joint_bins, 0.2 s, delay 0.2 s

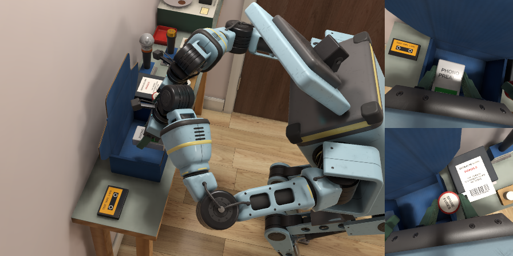R joints 131 6 -73 77 -117 102 75, 640 0 122, 43 -6 -90, -16 -99 -1, 49. L joints 121 31 -60 95 -118 103 54, 645 174 122, 44 1 -90, 1 -100 0, 56. Torso joints 217. Base. Camera 426 944 1093, 7 -65 -76, -98 -19 7

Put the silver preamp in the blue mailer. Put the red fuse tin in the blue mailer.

128 128 128 129 128 128 128 107 115 128 122 125 117 113 127 119 128 128 128 128
